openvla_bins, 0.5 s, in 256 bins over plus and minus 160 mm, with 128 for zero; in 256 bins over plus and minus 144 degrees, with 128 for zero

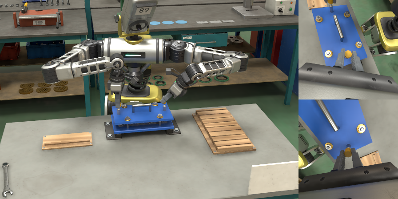R -142 20 1857, -1 89 45, -9 45 -89, 20. L 69 1 1881, -61 58 54, 33 -42 84, 20. Base. Camera 1002, 1 -89 -45

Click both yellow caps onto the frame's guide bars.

128 130 129 128 128 128 23 131 131 133 128 128 128 0 128 128 128
